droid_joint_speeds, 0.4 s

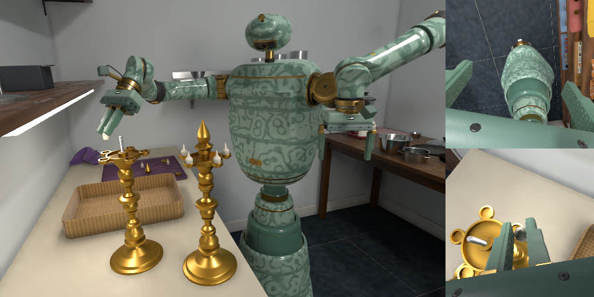R joints 94 27 -71 82 82 -88 -112, 677 -119 372, 69 15 -71, 20 -98 -1, 16. L joints 25 124 -21 144 134 -78 94, 256 364 284, -1 0 -100, 57 -82 0, 110. Torso joints 357. Base. Camera 1003 593 523, -71 -64 -28, -66 75 -3

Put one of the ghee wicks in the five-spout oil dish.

[0.04, -0.64, -0.05, -0.87, -0.22, 0.23, -0.20, 0.88, -0.01, 0.00, 0.02, 0.01, 0.00, 0.00, 0.01, 0.00, 0.000, 0.000, 0.000, 0.000]
